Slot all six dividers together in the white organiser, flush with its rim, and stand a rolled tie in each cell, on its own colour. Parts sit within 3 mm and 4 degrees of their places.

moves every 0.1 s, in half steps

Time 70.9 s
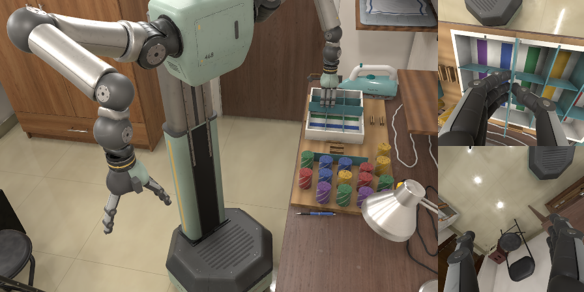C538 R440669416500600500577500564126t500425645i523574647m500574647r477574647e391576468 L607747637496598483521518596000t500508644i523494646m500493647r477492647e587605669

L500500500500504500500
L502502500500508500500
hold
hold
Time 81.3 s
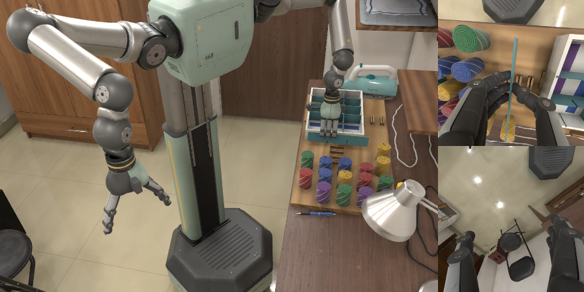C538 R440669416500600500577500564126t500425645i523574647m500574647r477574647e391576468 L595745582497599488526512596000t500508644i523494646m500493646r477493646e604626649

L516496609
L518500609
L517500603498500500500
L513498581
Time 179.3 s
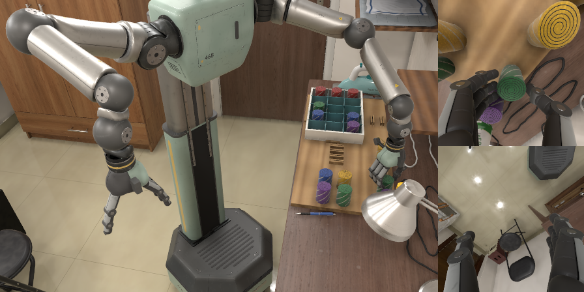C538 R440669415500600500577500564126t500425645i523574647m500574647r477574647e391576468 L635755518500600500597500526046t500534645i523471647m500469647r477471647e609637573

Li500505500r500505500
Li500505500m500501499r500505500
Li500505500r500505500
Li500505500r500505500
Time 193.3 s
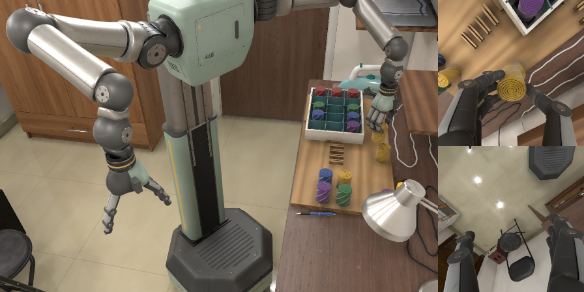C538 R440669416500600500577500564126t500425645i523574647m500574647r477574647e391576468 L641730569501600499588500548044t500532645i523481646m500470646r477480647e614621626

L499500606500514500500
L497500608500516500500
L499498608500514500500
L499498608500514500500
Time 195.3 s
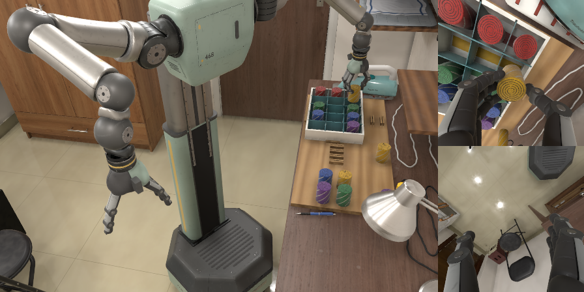C538 R440669416500600500577500564126t500425645i523574647m500574647r477574647e391576468 L641739655500600499600500510044t500532645i523481646m500470646r477480647e587618670

L496498501500502500500
L498498500
hold
hold
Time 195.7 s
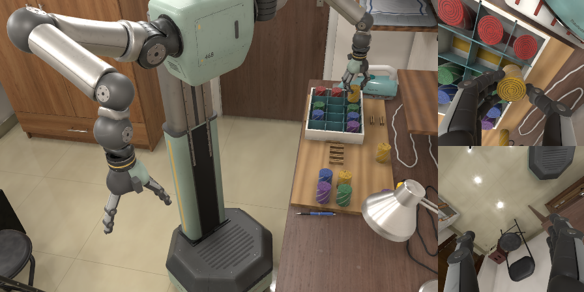C538 R440669416500600500577500564126t500425645i523574647m500574647r477574647e391576468 L641739655500600499600500509044t500532645i523481646m500470646r477480647e587618670

hold
L498498498
hold
hold
hold
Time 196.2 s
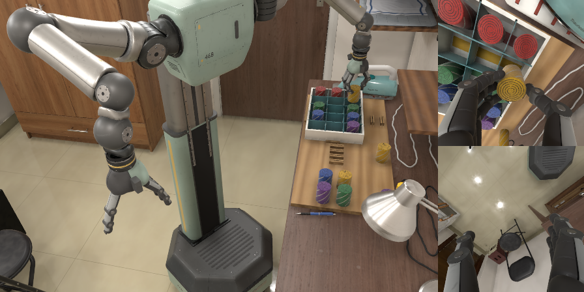C538 R440669416500600500577500564126t500425645i523574647m500574647r477574647e391576468 L641739655500600499600500509044t500532645i523481646m500470646r477480647e587618670

L498514502
L498532502
L498550502
L498560502
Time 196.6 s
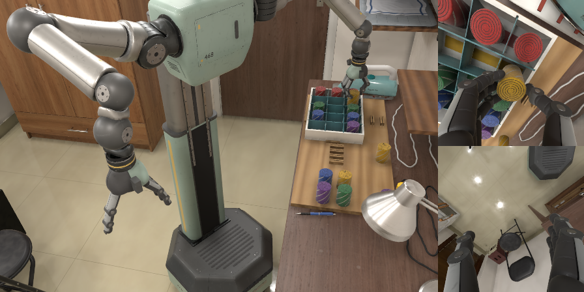C538 R440669416500600500577500564126t500425645i523574647m500574647r477574647e391576468 L641748655500600499600500509044t500532645i523481646m500470646r477480647e591619667

L498548502
L498530500
L498514500
L496504501t500488497i500507498m500506499r500508498
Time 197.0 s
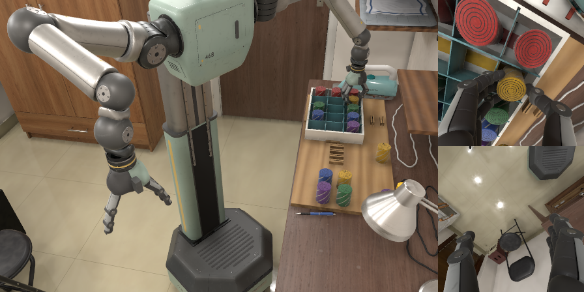C538 R440669416500600500577500564126t500425645i523574647m500574647r477574647e391576468 L642754655500600500600500509044t500532645i523481646m500470646r477480647e596621661

Lt500496499i500502499m500502499r500503499
Lt500501500i500499500m500499500r500499500
hold
Li500499500m500499500r500499500
Lt500501500i500499500m500499500r500499500
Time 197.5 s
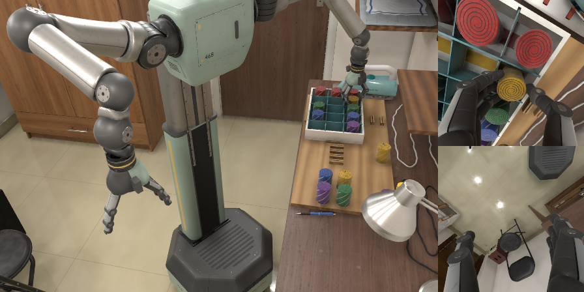C538 R440669416500600500577500564126t500425645i523574647m500574647r477574647e391576468 L641754655500600499600500509048t500534645i523479647m500469646r477478647e596621661

Lt500503500i500497500m500497500r500497500
Lt500507500i500490500m500493500r500490500
Lt500508500i500484499m500493500r500485499
Lt500505500i500486500m500495500r500488500
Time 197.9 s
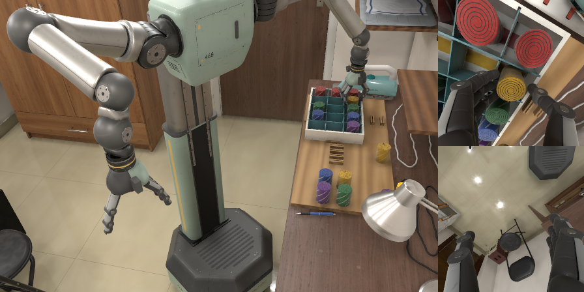C538 R440669416500600500577500564126t500425645i523574647m500574647r477574647e391576468 L641754655500600499600500509059t500540645i523469646m500463646r477468647e596621661

Lt500501500i500492500m500499500
Lt500499500m500501500
L498496502t500499500i500498500m500500501r500498500e504494499
L498482502r500498500e497488507
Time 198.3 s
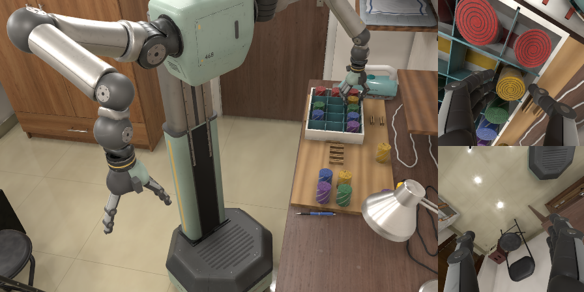C538 R440669416500600500577500564126t500425645i523574647m500574647r477574647e391576468 L641753655500600499600500509060t500540645i523463646m500462647r477463647e596621661

L497466496500498500500e488482516
L500458465500494498500
L503462433500490500500
L505478410500486500500
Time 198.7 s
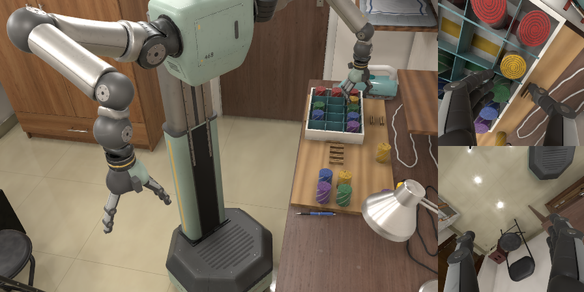C538 R440668416500600499577500564126t500425645i523574647m500574647r477574647e391576468 L642746645500600499599500514061t500540645i523462646m500462647r477462647e594618664

L506494402500484500500
L507500395500482500500
L506500400500482500500
L506500402500484500500
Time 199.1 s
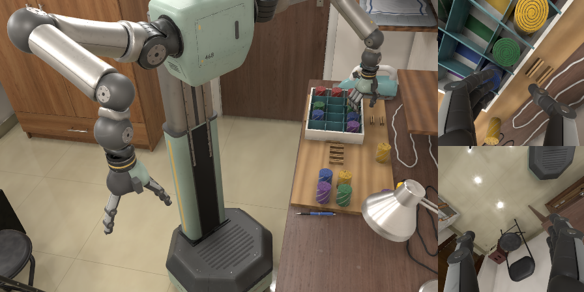C538 R440669415500600500577500564126t500425645i523574647m500574647r477574647e391576468 L644746623501600500596500527061t500540645i523462646m500462647r477462647e600620656

L504500402498484500500
L504500400498484500500
L504502400500484500500
L506502400500482500500e537514429
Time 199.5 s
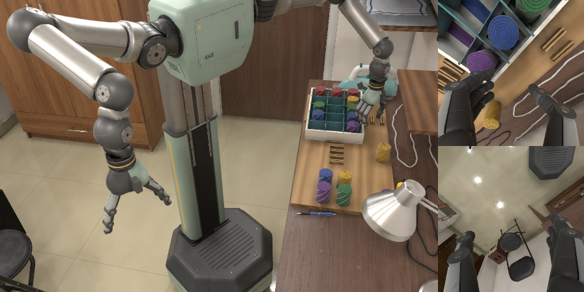C538 R440669416500600500577500564126t500425645i523574647m500574647r477574647e391576468 L645747601500600499592500539061t500540645i523462646m500462647r477462647e607624645

L506500400500482500500e533516428
L508498401500484500500e528516426
L503502404500484500500
L506500402500484500500
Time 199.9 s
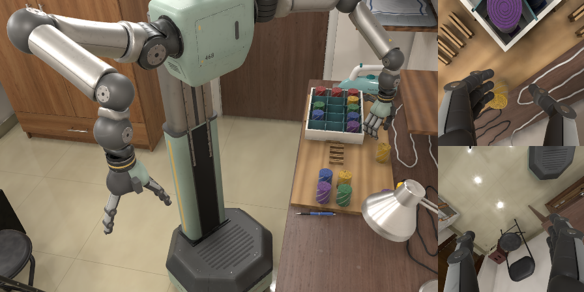C538 R440669416500600500577500564126t500425645i523574647m500574647r477574647e391577468 L647747579500600500586500551061t500540645i523462646m500462647r477462647e613628629

L505500406500484500500
L502500427500488500500
L502500451500492500500
L501498480
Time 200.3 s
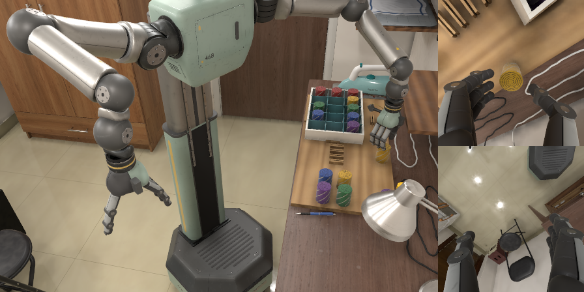C538 R440669415500600500577500564126t500425645i523574647m500574647r477574647e391577468 L648747564500600500582500558061t500540645i523462646m500462647r477462647e615631616

hold
L498498502498500498500
hold
L498500502500500500500
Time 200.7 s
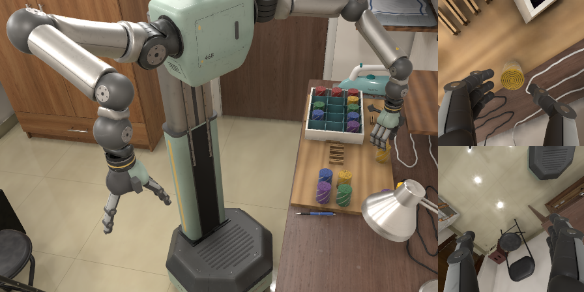C538 R440669416500600500577500564126t500425645i523574647m500574647r477574647e391577468 L648747564501600499582500558061t500540645i523462646m500462647r477462647e615631616

hold
L500502502
L501512504
L501526506
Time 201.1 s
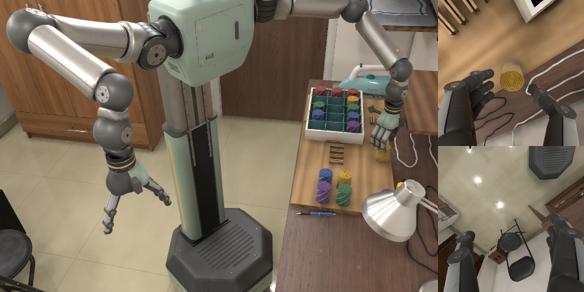C538 R440669415500600500577500564126t500425645i523574647m500574647r477574647e391577468 L648749564500600500582500558061t500540645i523462646m500462647r477462647e615632615

L499534506
L498530502
L500518502
L500508500
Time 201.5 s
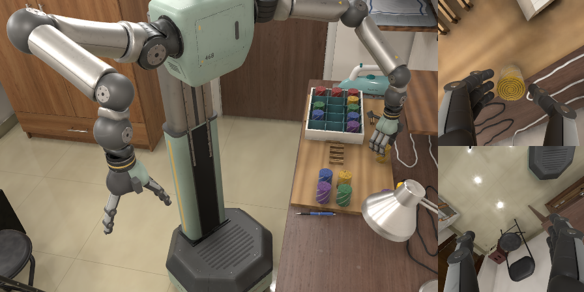C538 R440669415500600500577500564126t500425645i523574647m500574647r477574647e391577468 L648755565500600500582500558061t500540645i523462646m500462647r477462647e615635613

hold
hold
Lt500498500i500502500m500502499r500502500
Lt500495500i500505500m500505499r500505500
Lm500505500
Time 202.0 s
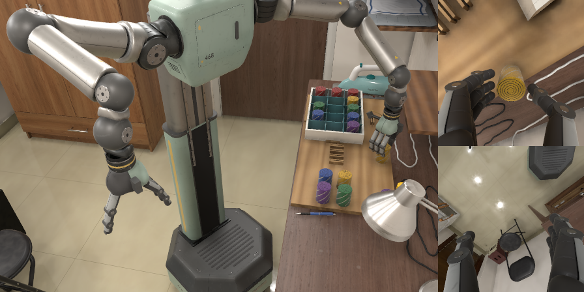C538 R440669416500600500577500564126t500425645i523574647m500574647r477574647e391577468 L648755565500600500582500558056t500538645i523465646m500465646r477465647e615635613

Lt500495500i500505500m500505500r500505500
Lt500495500i500505500m500505500r500505500
Lt500495500i500505500m500505500r500505500
Lt500495500i500505500m500505500r500505500
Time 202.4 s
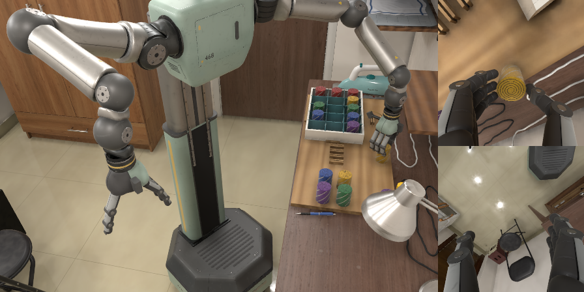C538 R440669416500600500577500564126t500425645i523574647m500574647r477574647e391577468 L648755565500600500582500558047t500534645i523470647m500469647r477470647e615635613

Lt500501500i500505500m500499500r500505500
Lt500501500i500505500r500505500
Li500505500r500505500
Li500505500m500501500r500505500
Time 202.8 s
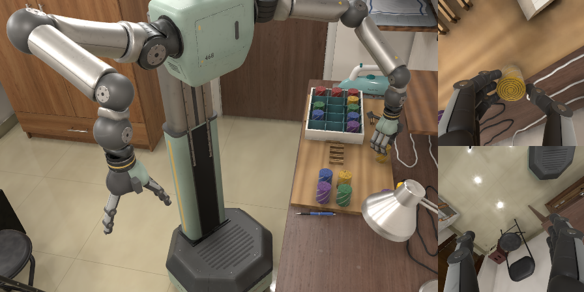C538 R440669416500600500577500564126t500425645i523574647m500574647r477574647e391577468 L648755565500600500582500558049t500534645i523476646m500468647r477476647e615635613

Li500505500r500505500
Li500505500r500505500
Li500505500r500506500
Li500499500r500506500
Lt500495499i500501499m500502499r500502499
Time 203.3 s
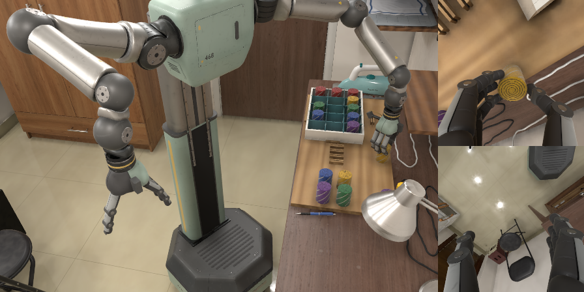C538 R440669416500600500577500564126t500425645i523574647m500574647r477574647e391577468 L648755565500600500582500558049t500536645i523480647m500469647r477481647e615635613

Lt500488498i500504498m500505499r500503498
Lt500482496i500508498m500508499r500506497
L498494502t500483496i500508498m500508499r500508497
L498478500t500486497
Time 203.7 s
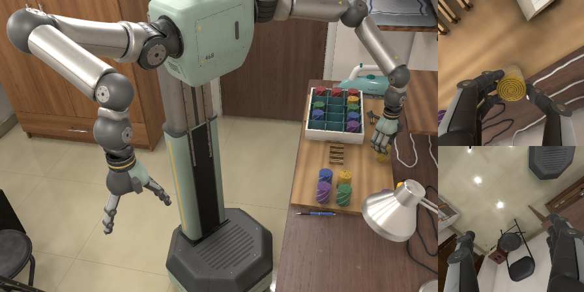C538 R440669415500600500577500564126t500425645i523574647m500574647r477574647e391577468 L648754565500600500582500558045t500532645i523480646m500470647r477481647e615635613

L498456502
L497426509
L493408521t500485497i500508498
L486418549t500484496i500509497m500509498r500509497e494456562
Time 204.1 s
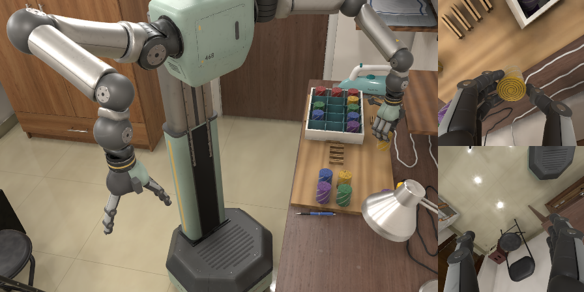C538 R440669415500600500577500564126t500425645i523574647m500574647r477574647e391577468 L647738567501600499582500558045t500532645i523480646m500470647r477481646e615628621

L479444581
L474468600
L472486604
L473496606
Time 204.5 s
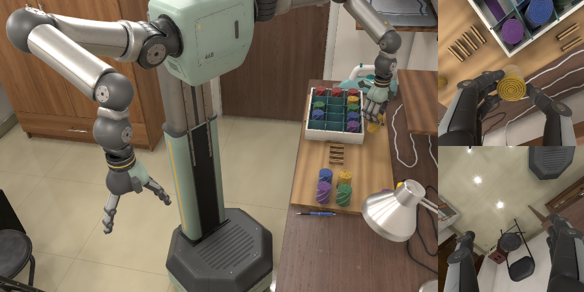C538 R440669416500600500577500564126t500425645i523574647m500574647r477574647e391576468 L642732589501600499582500558045t500532645i523480646m500470646r477481646e609622640

L471498606
L471498606
L471498606
L471500606e446486566
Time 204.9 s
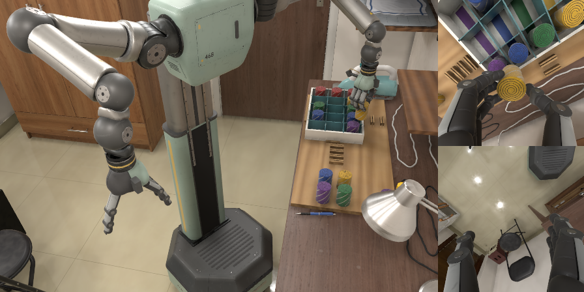C538 R440669416500600500577500564126t500425645i523574647m500574647r477574647e391576468 L636732612500600499582500558045t500532645i523480646m500470646r477481646e598618658

L470500604e447488559
L471498606e443486558
L471498606e442484552
L469500606e443484546
